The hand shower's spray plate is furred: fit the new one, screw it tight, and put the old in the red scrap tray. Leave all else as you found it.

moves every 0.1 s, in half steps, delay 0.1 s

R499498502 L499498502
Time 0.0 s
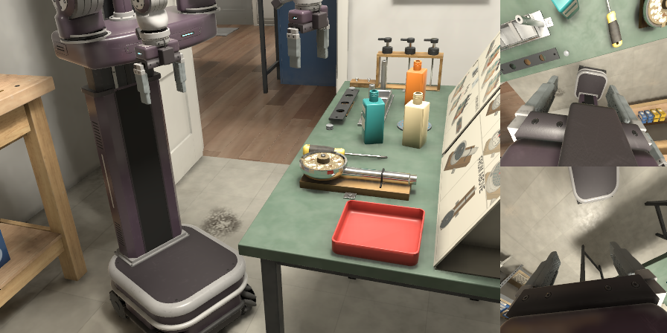C527 R438604558499600501572500569094e418481572 L529593577500600500427500432094e493492617

B502498501
B507494505
R498500499 B513489509
B520483514
B527478518
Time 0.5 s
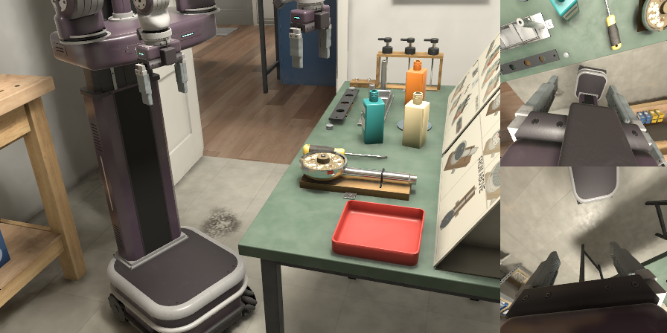C527 R440604552499600500571500571094e420481565 L531593574500600499429500430094e494492612

B533473522
B538469526
B542465529
B546462532
B550459534
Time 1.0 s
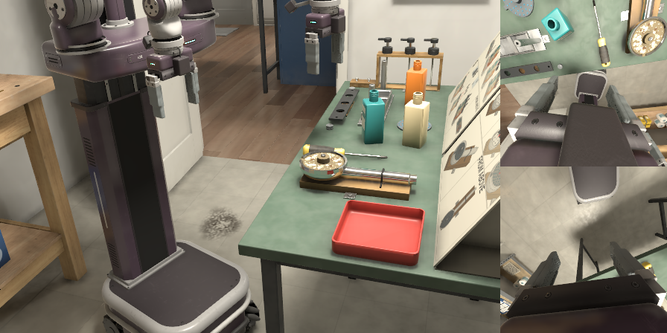C527 R450604531499600500564500577094e428481546 L539593560500600500435500424094e498492598

B553457536
B555456537
B554456537
B554456536
B553457536
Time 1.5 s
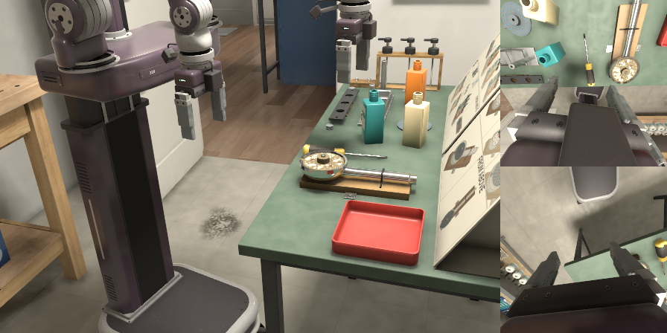C527 R471604497499600501552500586094e448481506 L554593539500600500447500415094e509492569

B551459535
B548461533
B544464530
B540467527
B534472523
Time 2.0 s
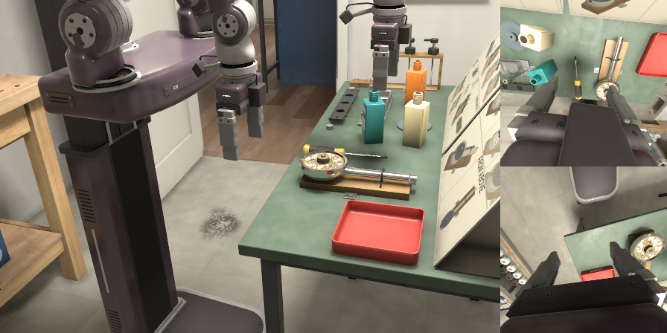C527 R491604473499600501541500591094e467481479 L569593525500600500458500409094e520492549

B528476519
B522481515
B516486511
B509492507
hold
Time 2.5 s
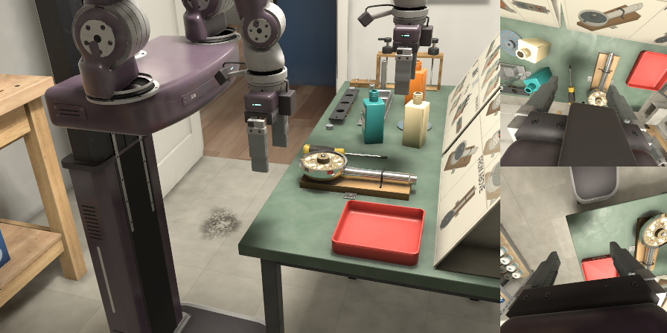C527 R500604463499600500536500593094e475481469 L575593519500600500462500407094e525492542

hold
hold
hold
hold
L499500497
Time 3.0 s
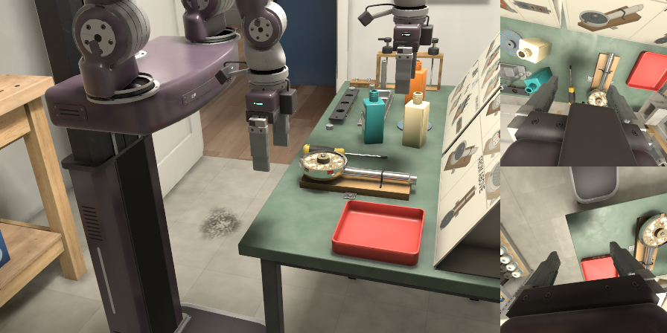C527 R500604464499600500536500593094e476481468 L575593520501600500463500407094e525492541

hold
hold
hold
R497506501e503508499 L497506501e503510499
R500522500e503524499 L500520500e503524499
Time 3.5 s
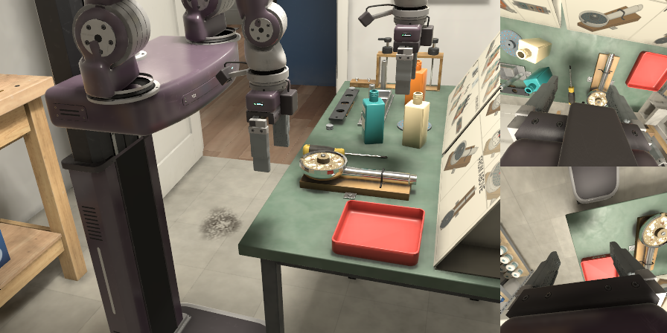C527 R500604464499600500536500593094e476481468 L575593520501600500463500407094e525492541

R500536500e503538499 L500536500e503538499
R497546501e505546498 L497548501e503546499
R497550501e508550498 L497550501e504548497
R497544501e503544499 L497542501e501544498
R497540501e500542500 L497538501e500542500
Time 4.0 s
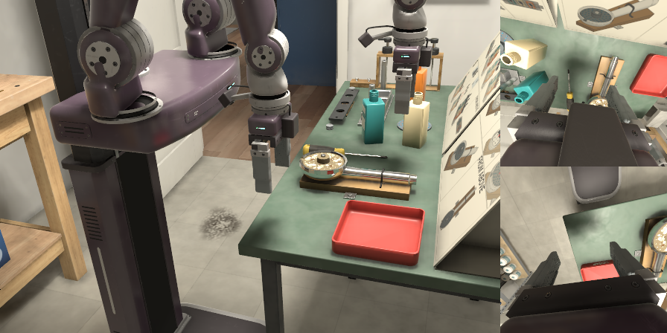C527 R500617464499600500536500593094e478494468 L575606520500600500463500407094e526504541

R497532501e495536502 L497530501e497538501
R497518501e490524501 L497518501e496528503
hold
R500498500
hold
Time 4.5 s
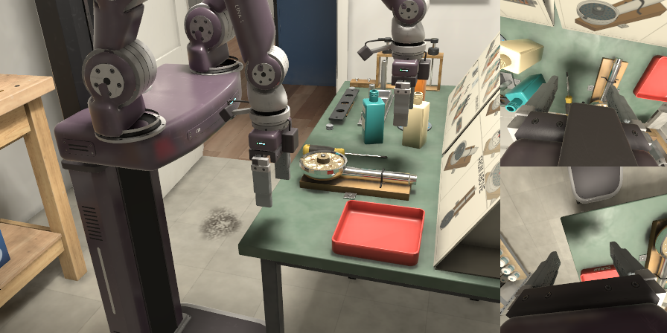C527 R500621464499600500536500593094e476499468 L575611520500600500463500407094e525510541

hold
R500500504500500500460 L501500503500504500460
R506498517500502500460 L506506510500520500460
R517496535500504500460 L512512520500536500465
R533494557500504500464 L517518528500550500500
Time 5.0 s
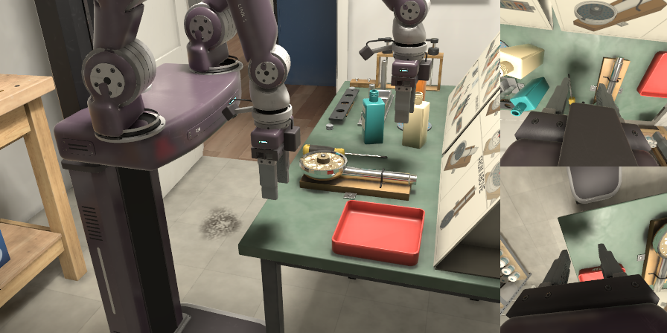C527 R502621466499600500537500593040e477499469 L576612521500600500453500411050e526510541

R542494573501506498500 L520518529500556500500
R548494583501506498500 L514514524500546500500
R552494588501508498500 L507510516500530500500
R552492593503508499500 L503504506500516500500
R550492592503508499500 L501500503
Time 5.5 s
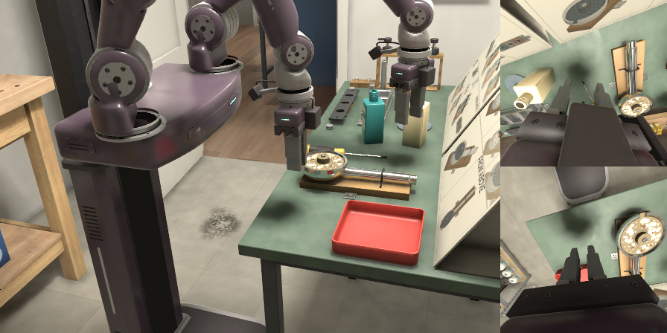C527 R515620489499600499544501590018e482501484 L580616527500600500423500436045e530514544

R550492587503508499500
R547494581503506499500
R539494570504506497500
R531494556
R522496539501504498500
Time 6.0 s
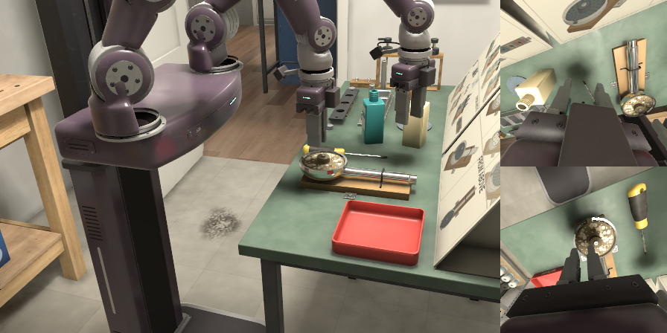C527 R527619509500600500549501587018e486506494 L581616527500600500423500436045e530514544

R513498526
R507498513
hold
hold
hold
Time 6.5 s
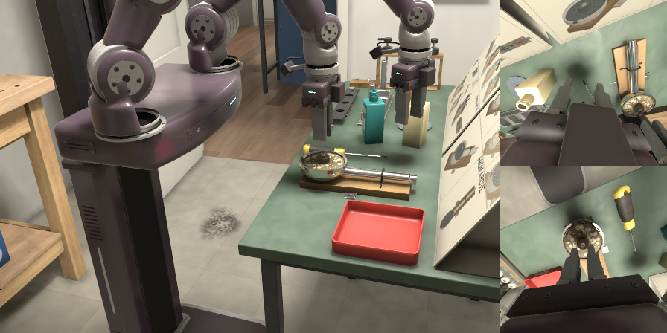C527 R529618513500600500550500587018e487507496 L581616527500600500423500436045e530514544

hold
hold
R496498498 L494496499
hold
hold
hold
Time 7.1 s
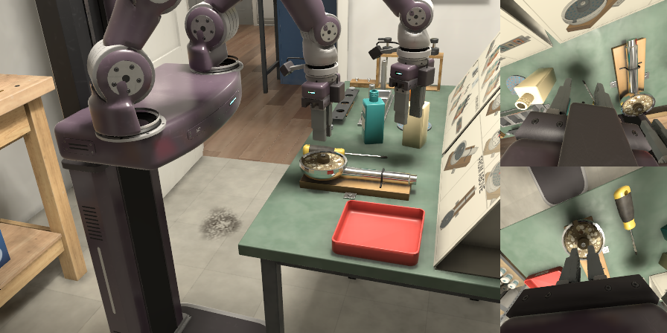C527 R529618513500600500550500587018e487507496 L580616527500600500423500436045e530514544

R499518497
R500536496
R498540495
R498532499
R497526501
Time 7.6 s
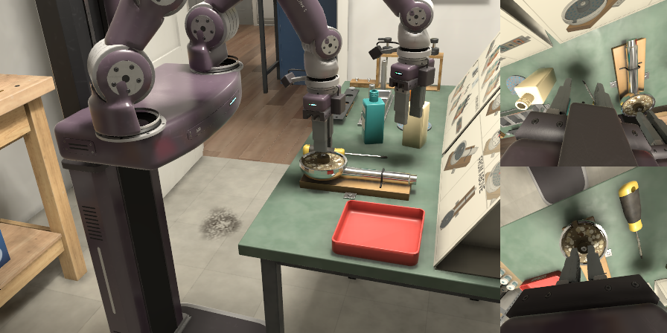C527 R529626512500600500550500587018e491512497 L580616527500600500423500436045e530514544

R496520498
R496510498
R498502499
hold
hold
R498498499500500500482
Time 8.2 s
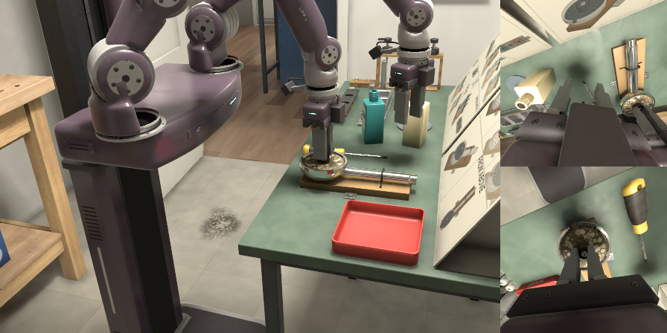C527 R529629512500600500550500587018e492514498 L580616527500600500423500436045e530514544

hold
hold
hold
R496500498500496500500
R496500498500472500500
R496500498500444500500
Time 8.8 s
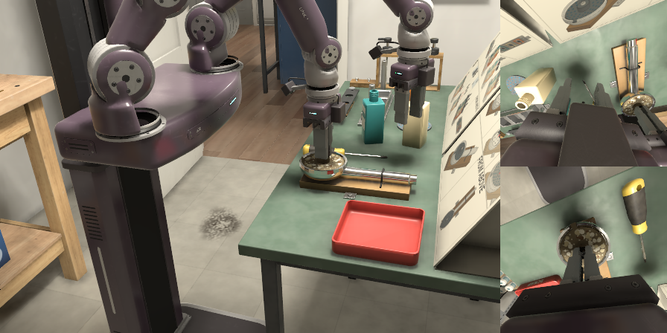C527 R529629512500600500549500587010e492514498 L580616527500600500423500436045e530514544

R496500498500418500500
R496500498500400500500
R496500498498390499500
R496500498498390499500
R496500498498390499500
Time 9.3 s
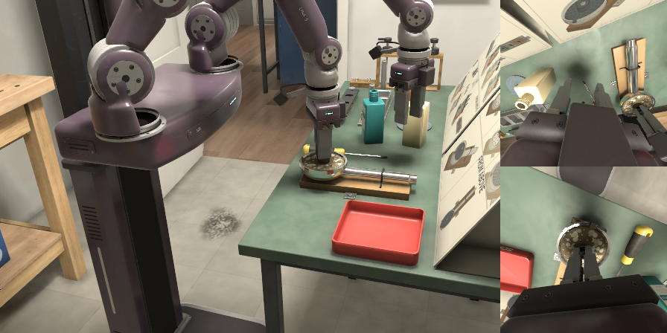C527 R529629512500600500473500596010e492514498 L580616527500600500423500436045e530514544

R496500498498390499500
R496500498498390499500
R496500498498390499500
R496498498498388499500
R496498498498390499500
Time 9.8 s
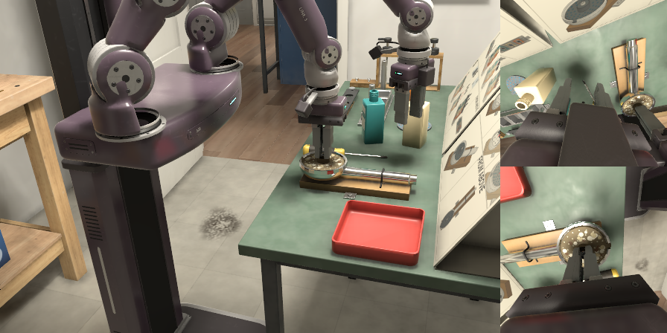C527 R529629512500600500401500515010e492514498 L580616527500600500423500436045e530514544

R496498498498390499500
R496500498498390499500
R496500498498390499500
R496498498498390499500
R496498498498390499500
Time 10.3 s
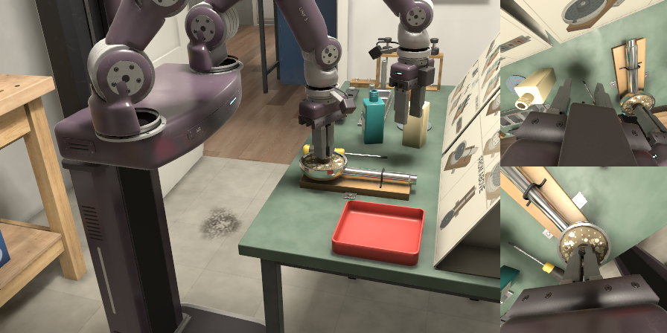C527 R529629512500600500429500430010e492514498 L580616527500600500423500436045e530514544

R496498498498394499500
R496498498500408500500
R496500498500428500500
R496500498500462500500
R496500498498488499500
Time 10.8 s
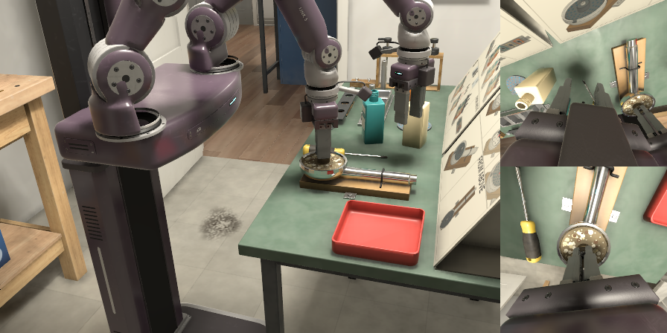C527 R529629512500600500514500401010e492514498 L580616527500600500423500436045e530514544

hold
hold
R496500498499500502510
R496500498499500502508
hold
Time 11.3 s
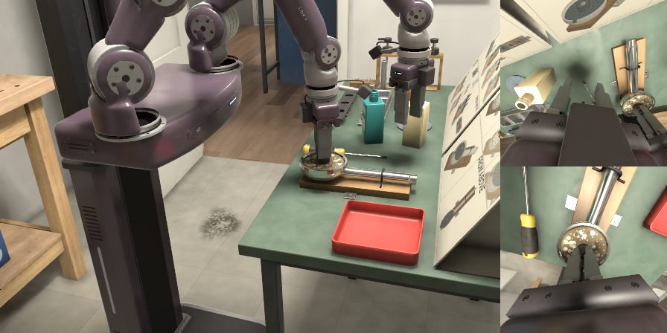C527 R529629512500600499516500401020e492514498 L580616527500600500423500436045e530514544

hold
R498498499501506498500
R498498499501530498500
R498498499502558501500
R497498501502588501500
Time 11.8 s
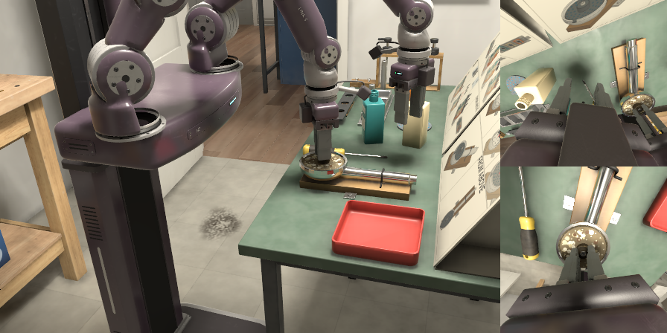C527 R529629512500600500501500400018e492514498 L580616527500600500423500436045e530514544

R497498501500608500500
R498498499500616500500
R498498499500618500500
R498498499500618500500
R498500499502618501500
